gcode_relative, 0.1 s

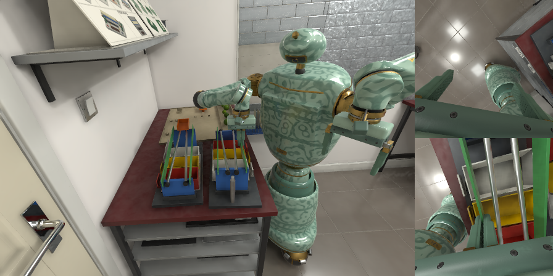R 402 -54 138, 5 6 -100, 77 -63 0, 3. L 384 331 250, 1 0 -100, 0 -100 0, 110. Base. Camera 936 457 592, -50 -71 -50, -80 60 -6

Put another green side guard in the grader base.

T1 G91 G1 X1.2 Y-1.5 Z-0.7 A0.0 B0.0 C0.0 S0.0
